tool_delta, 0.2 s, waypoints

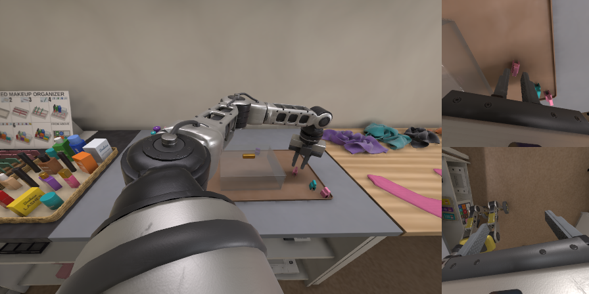R 361 50 -401, 0 100 0, 32 0 -95, 110. L 320 412 452, 0 100 0, 88 0 -47, 23. Base. Head 71 36. Camera 1274, 0 58 81, 100 0 0

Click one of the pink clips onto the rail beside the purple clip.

R500500500 L501500516500500500500 B500500500
